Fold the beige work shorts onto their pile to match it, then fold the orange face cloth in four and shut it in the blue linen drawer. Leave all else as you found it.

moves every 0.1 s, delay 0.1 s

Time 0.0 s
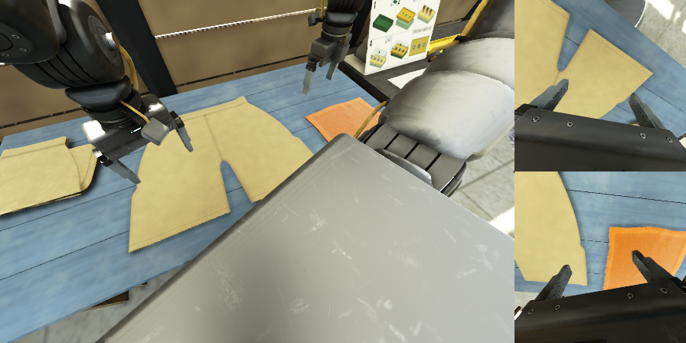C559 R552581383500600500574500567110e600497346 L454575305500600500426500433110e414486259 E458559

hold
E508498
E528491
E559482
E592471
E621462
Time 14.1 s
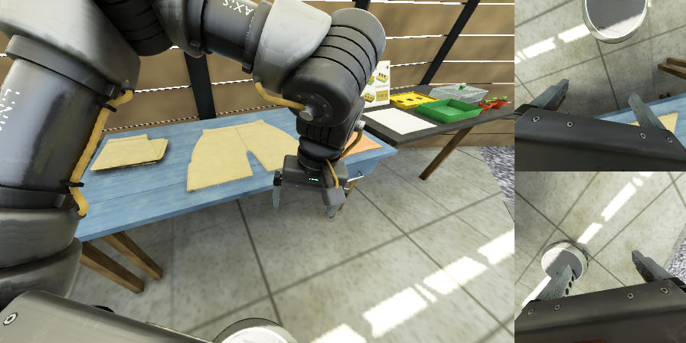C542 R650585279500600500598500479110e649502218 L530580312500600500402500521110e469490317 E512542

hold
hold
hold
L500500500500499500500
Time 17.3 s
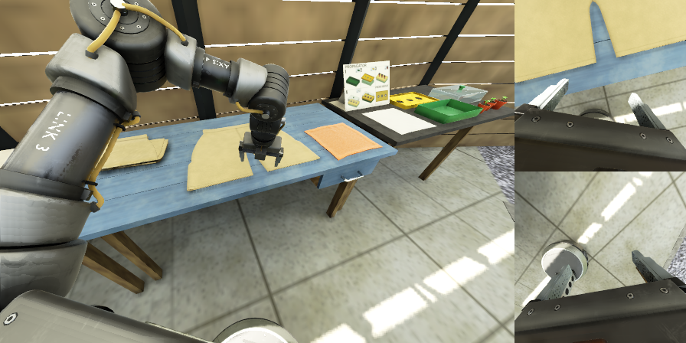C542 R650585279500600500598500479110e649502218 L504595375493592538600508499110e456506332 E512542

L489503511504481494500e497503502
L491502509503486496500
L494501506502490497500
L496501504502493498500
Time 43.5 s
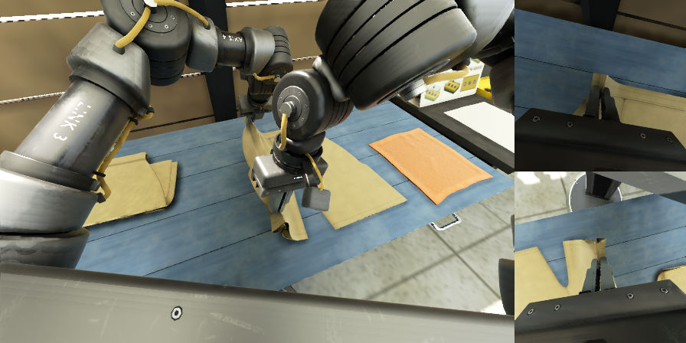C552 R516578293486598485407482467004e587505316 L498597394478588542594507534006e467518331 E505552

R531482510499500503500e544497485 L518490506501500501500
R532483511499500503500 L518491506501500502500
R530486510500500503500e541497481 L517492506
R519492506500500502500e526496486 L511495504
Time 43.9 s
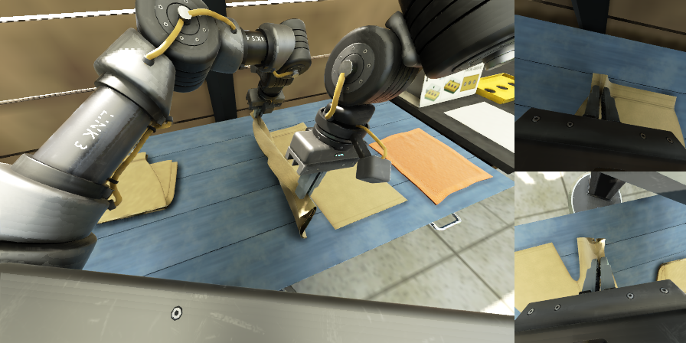C552 R529571298482597484408477467004e605504309 L506593396477587542594509534006e478520327 E505552

R507497502
hold
hold
hold
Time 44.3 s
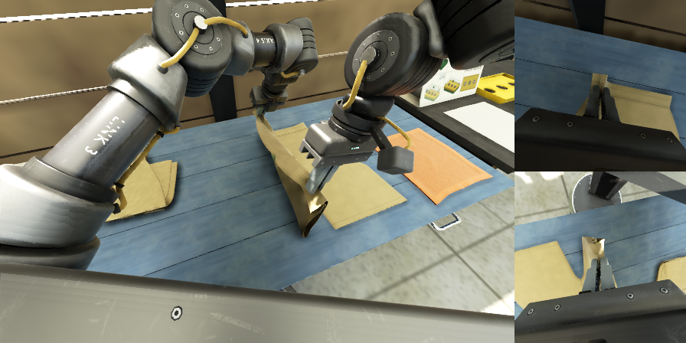C552 R531570298481597484408477467004e608503307 L507593397477587543594509534006e480521326 E505552

hold
L502499500
hold
L500500500
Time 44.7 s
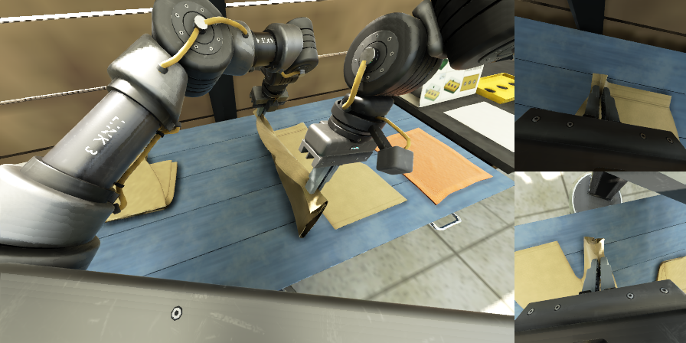C552 R531570298481597484408477467004e607503307 L507593397477587543594509534006e480521326 E505552

hold
hold
hold
hold
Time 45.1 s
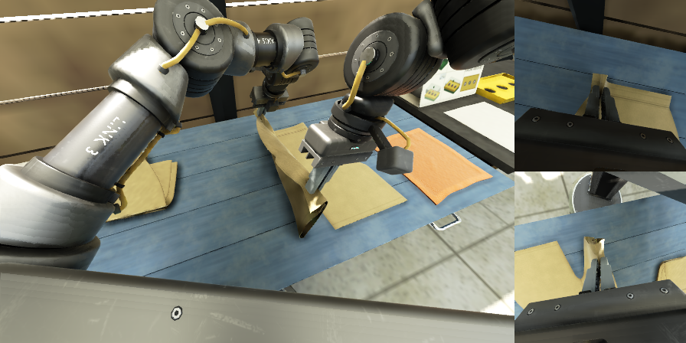C552 R531570298481597484408477467004e607503307 L507593397477587543594509534006e480521326 E505552

hold
hold
hold
hold
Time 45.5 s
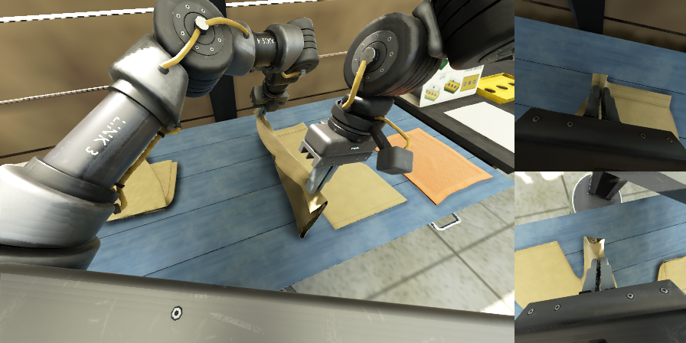C552 R531570298481597484408477467004e607503307 L507593397477587543594509534006e480521326 E505552

hold
hold
hold
hold
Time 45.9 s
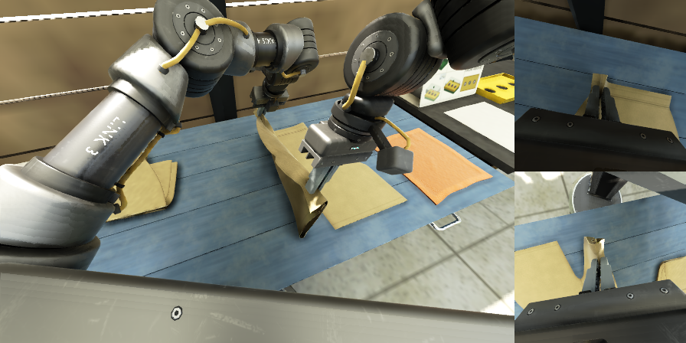C552 R531570298481597484408477467004e607503307 L507593397477587543594509534006e480521326 E505552

hold
hold
hold
hold
R499499500 L498500500 B500500499
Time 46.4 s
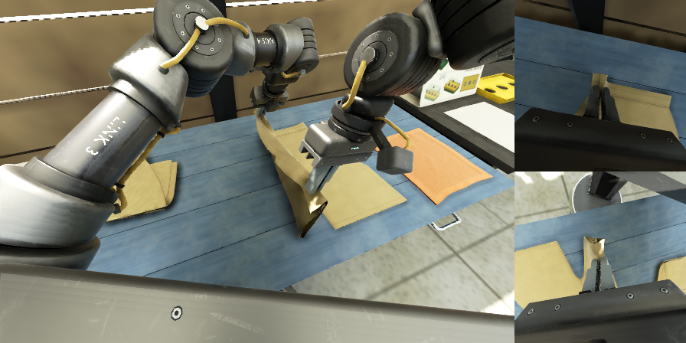C552 R531570298481597484408477467004e607503307 L507593397477587543594509534006e480521326 E505552

L497500499 B501500496
R498500499 L496499498 B502500493
R498500498500499500500 L495499498500499500500 B502500491
R497500498 L492500498 B502500489
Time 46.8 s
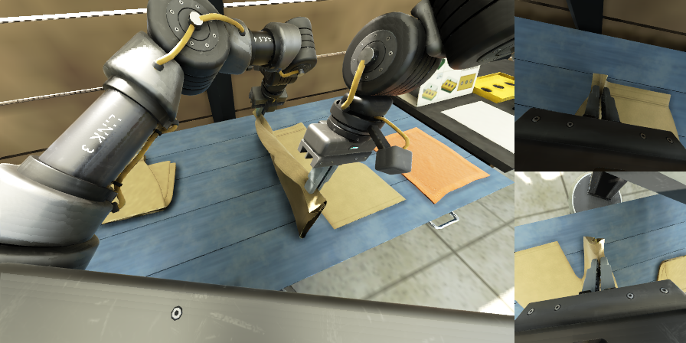C552 R530570298481597484409477467004e607503308 L506593396476587543594509534006e478520327 E505552

R495499498500498500500 L489500497500498500500 B503500487
R493499497500498500500 L486500496500498500500 B504500484
R492500497500497500500 L484500496500497500500e487491502 B505500483
R492500498500497500500 L481500496500497501500 B505500481
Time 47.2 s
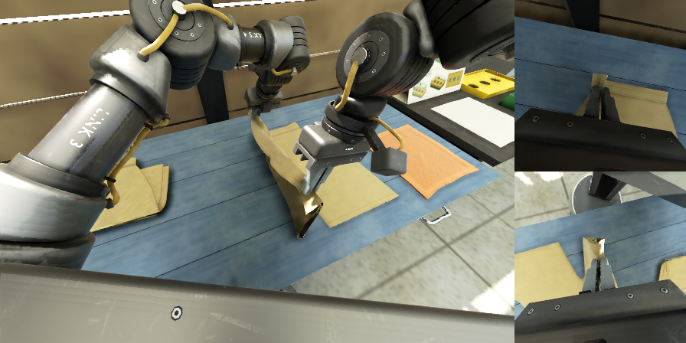C552 R528570297482597483410477464004e604502309 L500593395475587542593509537006e472517328 E505552

R491500498500497500500 L479499494500497501500 B505500480
R490499497500496500500 L477500493500496500500 B505500478
R488500496500496500500 L475500492500496500500 B506500477
R488500497499496500500 L474500493500496500500 B506500476
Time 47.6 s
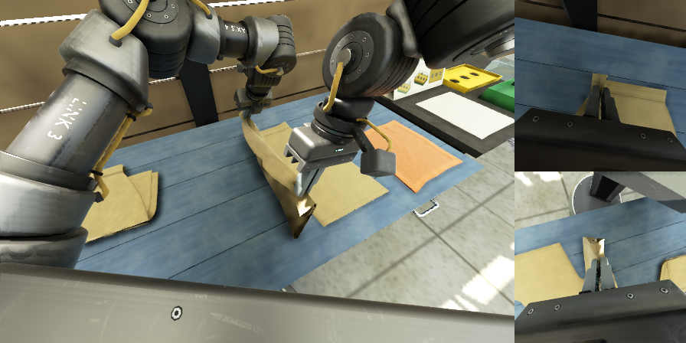C552 R523570296483597483412477459004e599502310 L491593392473587541590509542006e464514330 E505552

R487500497499495501500 L472500492500495500500 B506500475
R487499497500495501500 L471500491500495500500 B506500475
R487499496500495500500 L470499490500495500500 B506500475
R486499496500495500500 L470499489500495500500 B506500475
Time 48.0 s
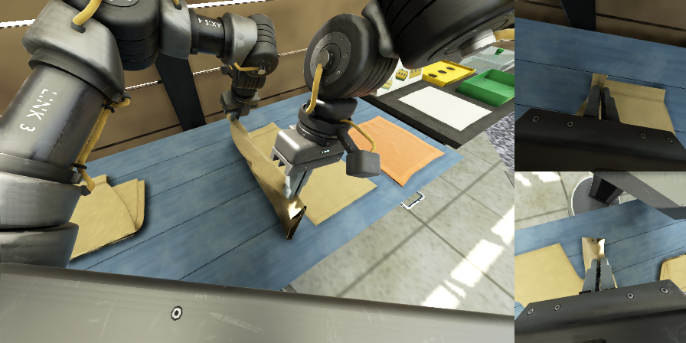C552 R518570295484597481415477453004e593501312 L479593389470587539587509548006e453511331 E505552

R486500496500495500500 L470500489500495500500 B506500476
R487500496500495500500 L470500489500495500500 B506500476
R487500496500495500500 L471500489500495500500 B506500477
R488499496500495500500 L473500489500495501500 B505500478
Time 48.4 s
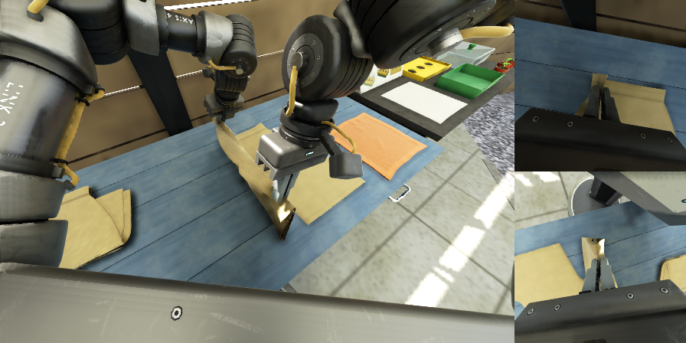C552 R513570293485597480418477447004e586500313 L467593384468587537584508554006e441509331 E505552

R488499496500496500500 L473500489499495501500 B505500480
R489499496500496500500 L474500489499495500500 B505500481
R489500497500496500500 L476499489500496500500e480494496 B504500483
R490500497500496500500 L478500490500496500500 B503500485
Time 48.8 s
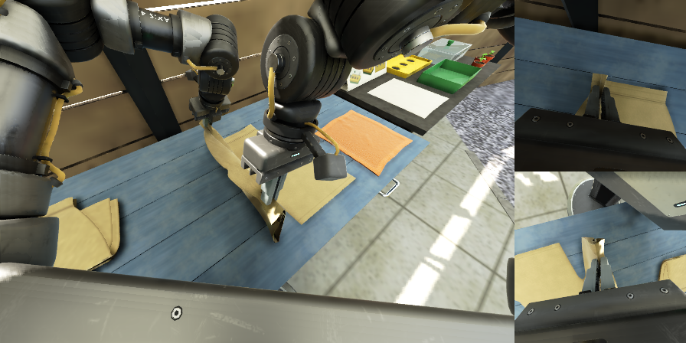C552 R508570292487597479422477442004e581500314 L457593379465587534580509559006e433508330 E505552

R491500496500496500500 L480499490500496500500 B503500487
R492499497500497501500 L482499491500497500500 B503500489
R493500499500497500500 L485500493500498501500 B502500491
R495500499500498500500 L488501495500498501500 B502500494
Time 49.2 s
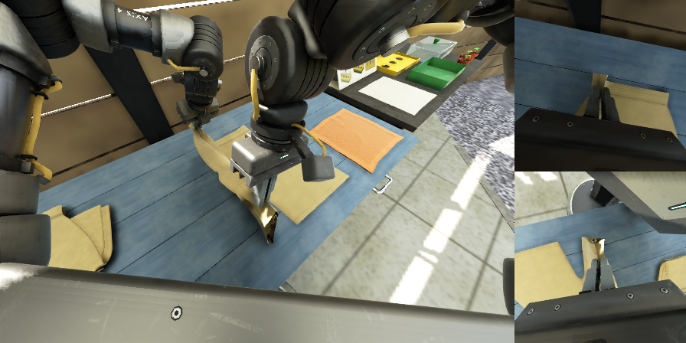C552 R505570291487597479424477439004e577499314 L450592376464587533578509562006e427507329 E505552

R496500498500498500500 L490500496500498500500
R497499499 L491499497500498500500
R497500500500499500500 L493499498
L495499498500499500500
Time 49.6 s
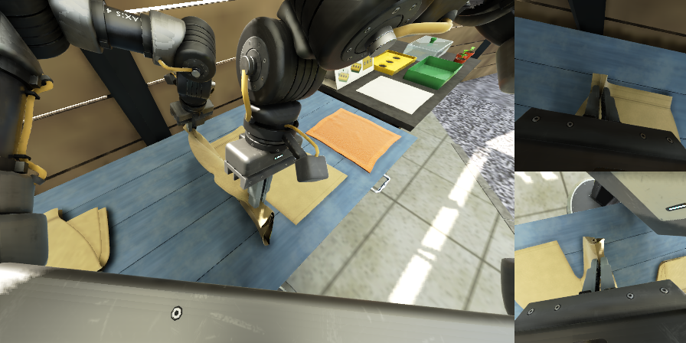C552 R503570291488597478426477437004e575499314 L446593375463587532576509564006e424507329 E505552

R499500499
hold
hold
hold
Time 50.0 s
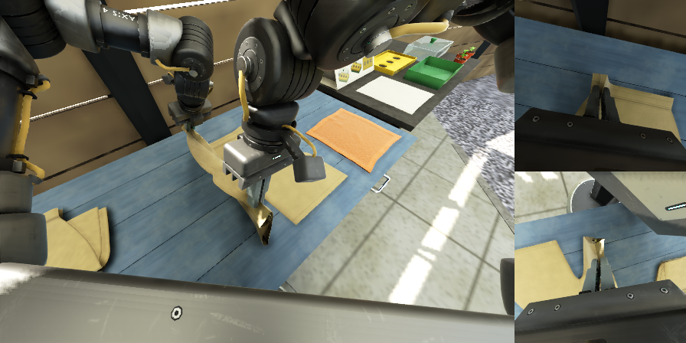C552 R503570291488597478426477437004e574499314 L445592374463587531576509565006e423507329 E505552

R508498504499501501500 L505499502
R515496509 L510498505500501500500e513495500
R521495514499501502500 L513498508e517493499
R522495516499500502500 L513497509e518493499
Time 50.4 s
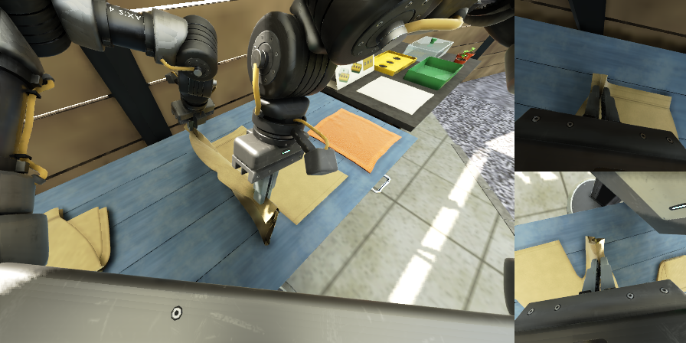C552 R508569294486597478426475438004e581500314 L449592376463587531576509564006e427505328 E505552

R523496518498500502500 L513498510e520494499
R523497520498500502500 L513498511e522494499
R526499522499500503500 L514500513e521498500
R528500523499500503500e531501491 L516500513
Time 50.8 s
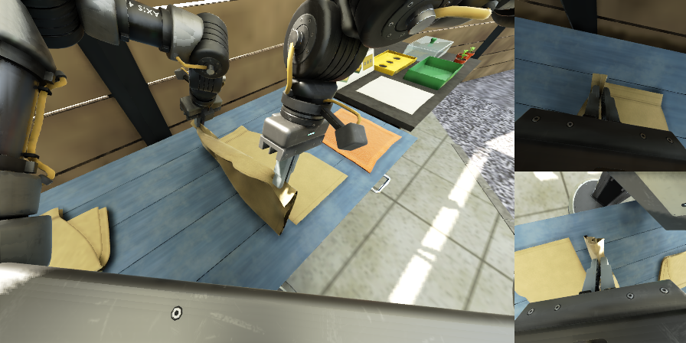C552 R517568302483595475427471439004e593502312 L454591381463588531576509564006e436503328 E505552

R530502524498501503500e530498488 L517501514
R530504524498501503500e528500489 L517503514
R531508526498500503500 L517505514
R531510526498500503500 L517506515
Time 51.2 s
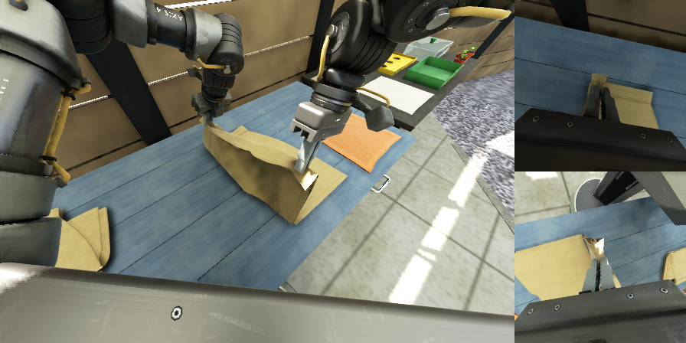C552 R530570313478594473428466440004e605503308 L461593387463588531576509564006e444507330 E505552

R532514527498501503500 L518508515500501499500
R532516527499501503500e519505492 L518509515
R531519526499500503500e516503492 L517510514
R530520525498500504500 L516512513501500500500
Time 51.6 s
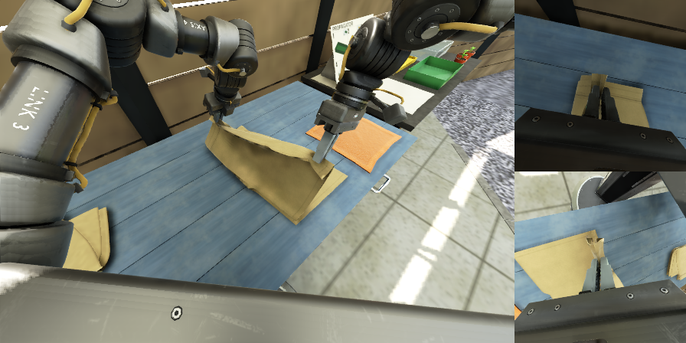C552 R543576324474592471429461441004e613506306 L468596392464588531577509564006e453512332 E505552

R529523523498501504500 L515513513
R528526523498501503500 L514514513
R526528521498501503500 L514515511
R523528518498500503500 L512515510
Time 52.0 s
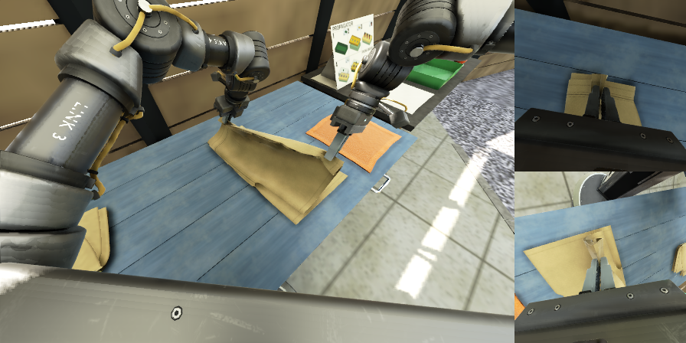C552 R554586333468589468431455444004e617513307 L474602397464588532576508564006e461520333 E505552

R520529516498500503500 L510516508
R517529515499501503500 L509516508
R515530513499501503500 L507516507
R513530511498501503500 L506516505500500499500
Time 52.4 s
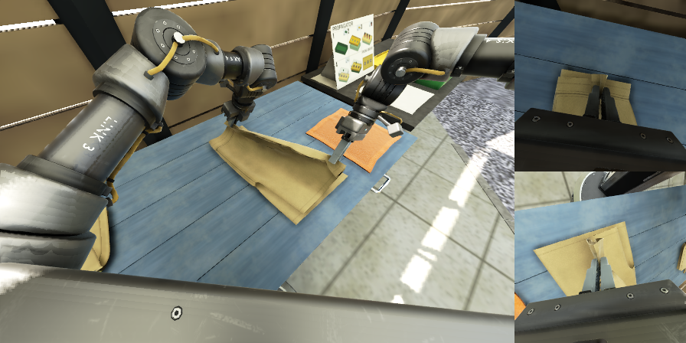C552 R562598339464587466433450445004e619521309 L478609401464588532577508564006e468528333 E505552

R511529508498501503500 L505515504
R508527507499500502500 L503515504
R506525505499500502500 L503513503501501500500
R505524503499501502500 L502512501
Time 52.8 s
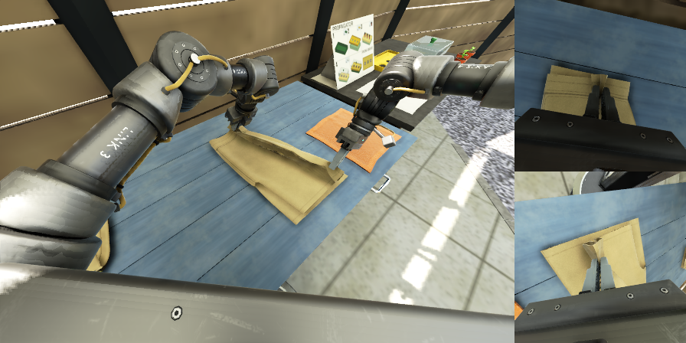C552 R565610342460584464435446447004e618528312 L480615402465588532577507564006e470533333 E505552

R503523502499501502500 L501511501e500512502
R502520502499500502500 L500511500e499515503
R501518501499500502500 L500509500
R500515500 L499509500
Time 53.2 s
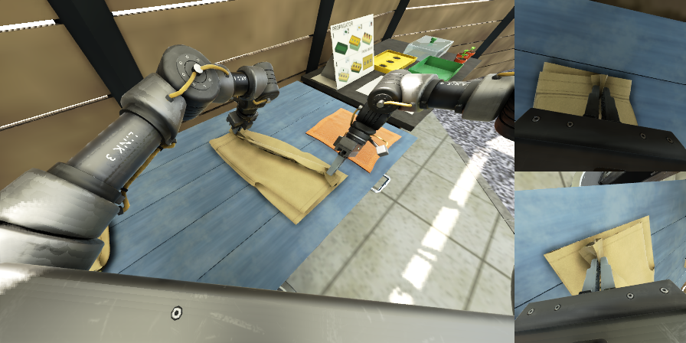C552 R566619343458582463436443448004e618535313 L481619402465588532577507563006e470538334 E505552

R500509499499500501500
L500501500500500500500
R500501500 L500500500
hold
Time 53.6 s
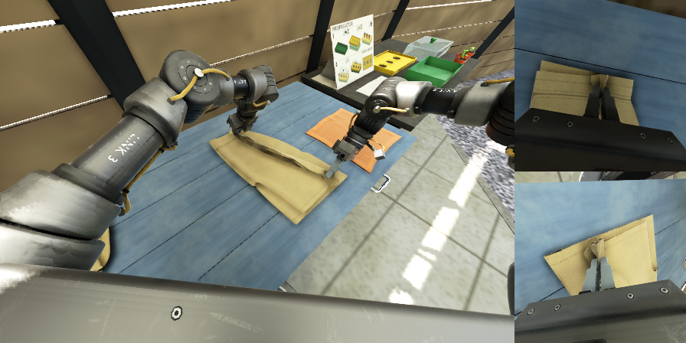C552 R566621343457582462437442448004e618536314 L481620403465588532577507563006e470539335 E505552

hold
hold
R497492497501500499500 L498496499
R494483495501500498500 L496491497
R491475493501500497500 L494487496
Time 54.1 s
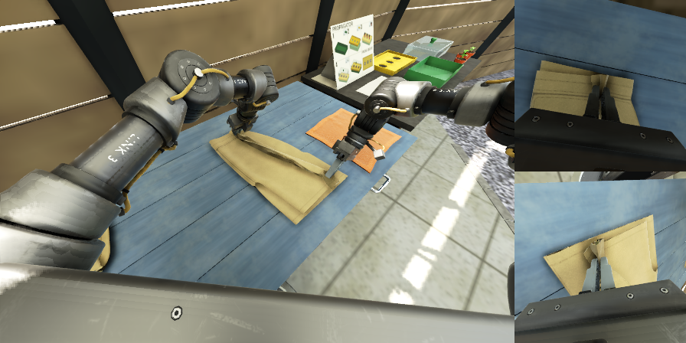C552 R566619343457582462436443448004e619534313 L480620402465588532577507563006e468537335 E505552

R489472492502500497500 L492486495
R488470490502500497500 L492485494
R487469489502499497500 L491484494
R484467488502499497500 L491483492499500501500
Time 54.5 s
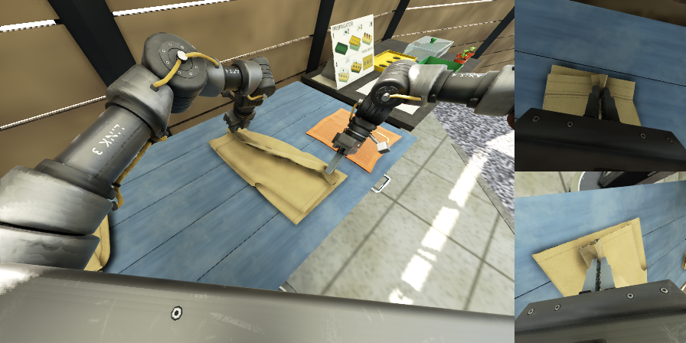C552 R561608339461585465434447447004e620527310 L478614400466588532577507563006e463531335 E505552

R482467486502499496500 L489483491
R480467484502500496500 L488483491
R479468482502499496500 L487483491
R478469481502499496500 L487483489e486478497
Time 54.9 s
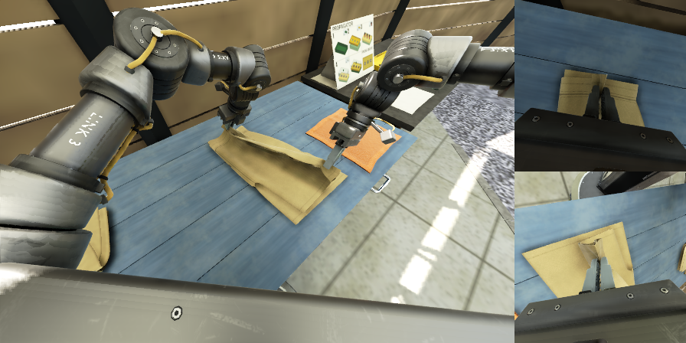C552 R554595333466588467431453444004e619519309 L473607397465588532577508563006e456524335 E505552

R477470480502499496500 L486484488e487475495
R476473479502499496500 L485485488e487477495
R475475478502499496500 L485486488499499501500e485484496
R474478478501500496500 L485488488e484487496
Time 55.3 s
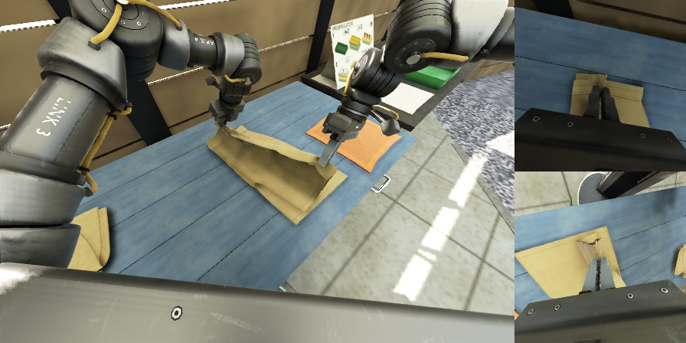C552 R544583325472591470430459442004e614511308 L468600392465588532577508563006e450514333 E505552

R475481478501500497500 L486490489e484487496
R476483478502499497500 L486490489e486484494
R476485478502499497500 L487491489e489482493
R478488480501500497500 L487492489e490485494
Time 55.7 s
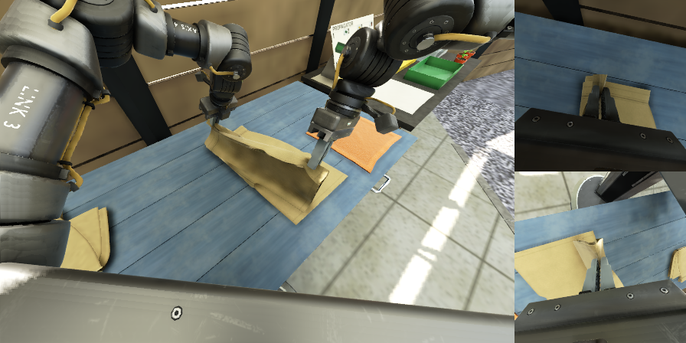C552 R534575316477593473428465440004e607505308 L462596387464588531576509564006e444508331 E505552

R480490482501500497500 L488493490
R482493484501499498500 L490496491
R485494486501499499500 L492496493
R491496491 L495497496
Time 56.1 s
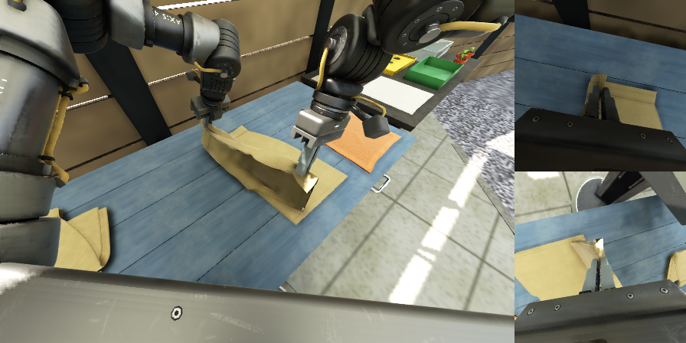C552 R526572309481595474427469439004e601502309 L457594383464588531576509564006e440504329 E505552

hold
hold
hold
hold
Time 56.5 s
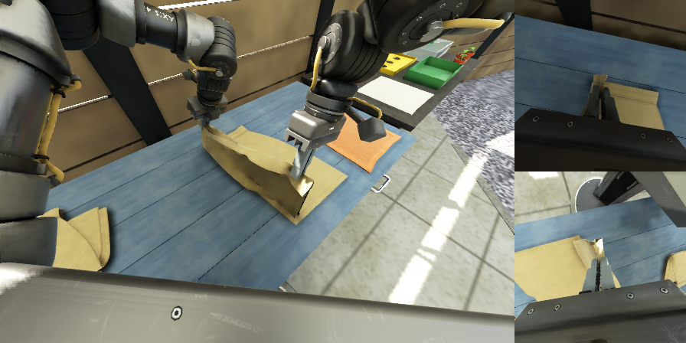C552 R524571307481595474427469439004e600501310 L456593383464588531576509564006e439504329 E505552

R500500499500500499500
L499500500
L498500500
hold
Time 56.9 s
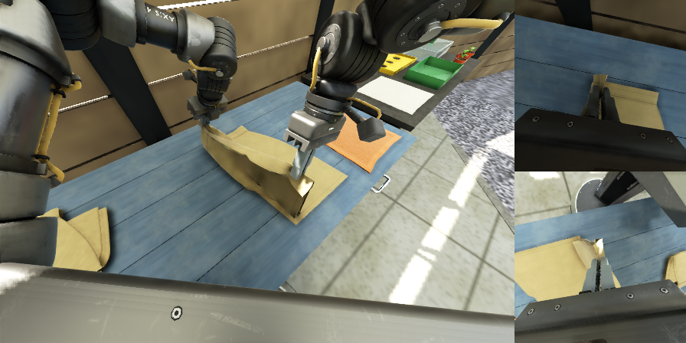C552 R524571307482595474427469439004e600501310 L456594383464588530576509564006e439504329 E505552

hold
hold
hold
hold
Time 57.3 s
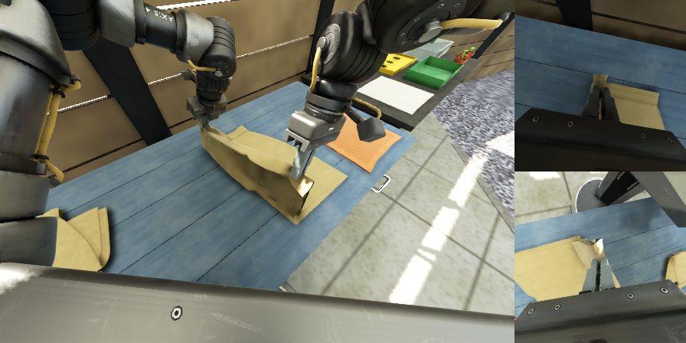C552 R524571307482595474427469439004e600501310 L456594383464588530576509564006e438504329 E505552

hold
hold
hold
hold
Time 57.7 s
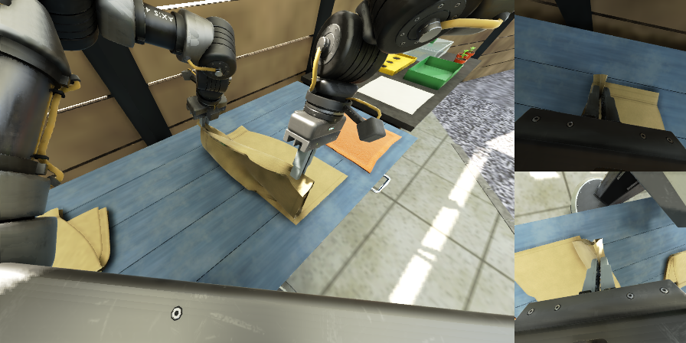C552 R524571307482595474427469439004e600501310 L456594383464588530576509564006e439504329 E505552

hold
hold
hold
hold
R504503503499500501500 L502502502
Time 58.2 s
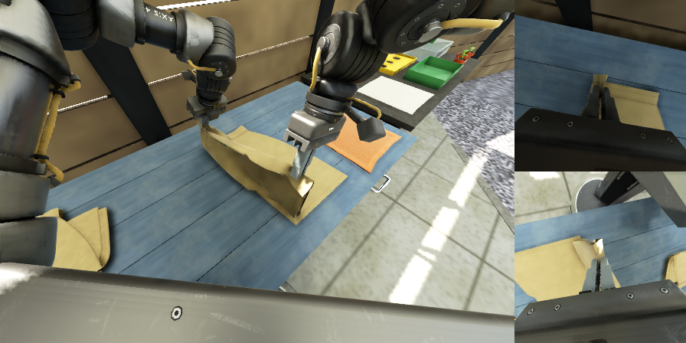C552 R524571307482595474427469439004e600501310 L456594383464588530576509564006e439504329 E505552

R508507507499500502500 L505503504
R511510509499501502500 L507505506
R512511510498501503500 L508506506
R513513510498500503500 L508507506
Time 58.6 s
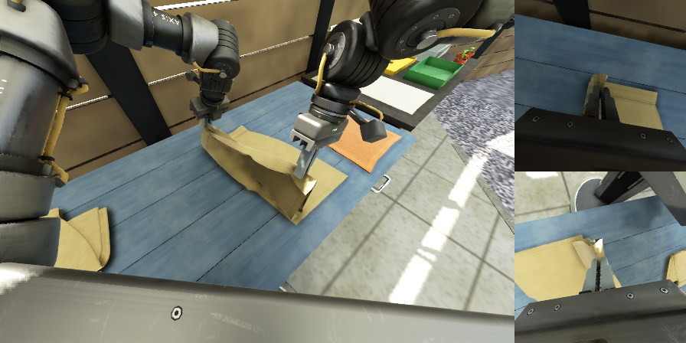C552 R528575311478594473427466440004e604505310 L458595385464588530576509564006e441506330 E505552

R514514511498500503500 L508507507
R515515513498500503500 L509507508
R516517514498501503500 L510508508
R517518514498501504500 L510509508
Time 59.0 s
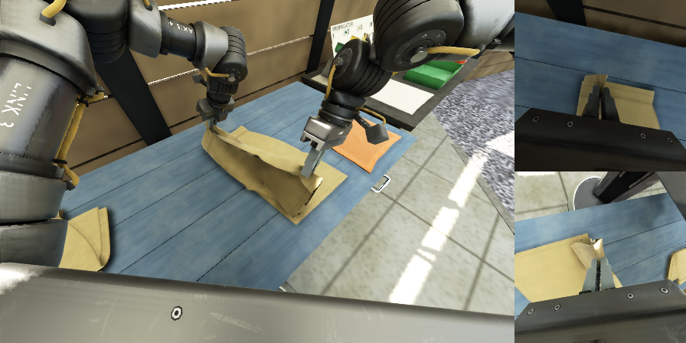C552 R534581316474592470429461442004e611512310 L462598388464588530576509564006e446510331 E505552

R518518514497501504500 L510510508
R518519515497500504500 L510510509501501500500
R518520515497500504500 L510511509
R518521515498500504500e512514498 L511511509
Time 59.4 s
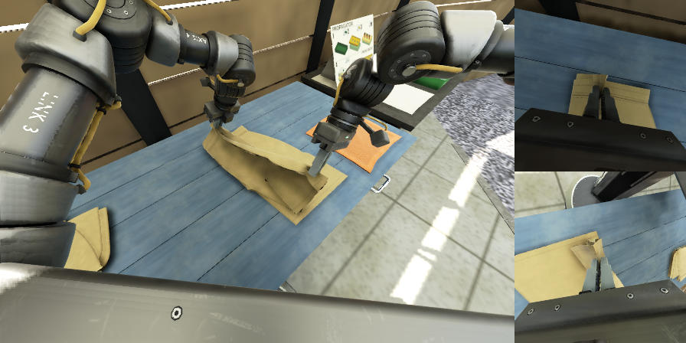C552 R542589322468589466431454444004e616519310 L466603391464588531577509563006e451515333 E505552

R519522515498501504500e511514498 L511511509500500499500
R519522515497501504500e509514499 L511512508
R519522515497501504500 L510512508
R518522515497501504500 L510513508501500500500
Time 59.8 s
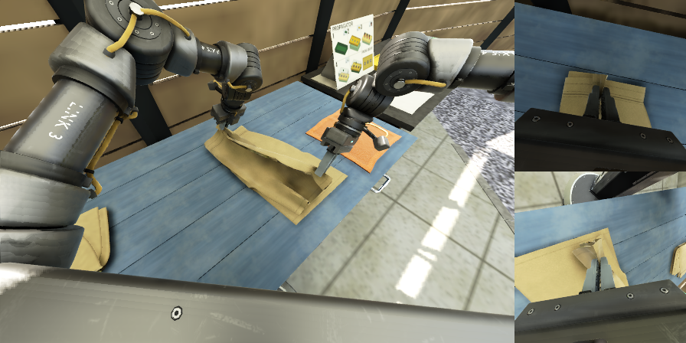C552 R549598328463585463434448447004e620525310 L471608395465588531577509564006e457520334 E505552

R517522515497500504500 L510512508
R517522514497500505500 L509512508
R516521514498501504500 L509511508
R515520513498501504500 L508512507
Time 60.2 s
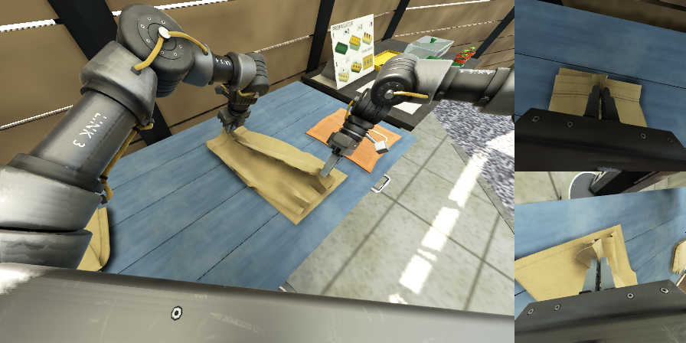C552 R556606334458581460437442449004e621529311 L474612398465588531577508564006e461525334 E505552

R514519512498500503500 L508511506501501499500
R514518511498500503500 L507511506
R513517510498501503500 L506510506e506515501
R511516509498501503500 L506509505e508517501
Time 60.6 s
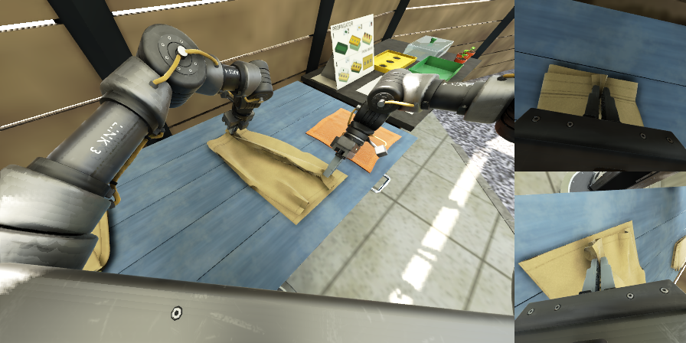C552 R562615339453577458440437452004e620536313 L478617401466588532577507563006e466532335 E505552

R511515509498500503500 L505508504e507516501
R509513507 L505508504e507515500
R508511506499500501500 L503507503
R505506503 L502504502
